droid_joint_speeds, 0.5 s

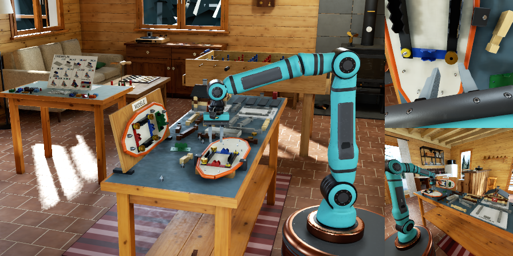R joints 6 -1 109 0 73 90, 628 -62 92, 0 0 -100, 99 -10 0, 36. Base. Camera 965 1904 735, -11 -95 -28, -99 12 0

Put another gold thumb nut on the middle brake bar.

[0.45, -0.18, 0.17, 0.00, 0.02, -1.75, 0.67, 0.000, 0.000, 0.000]
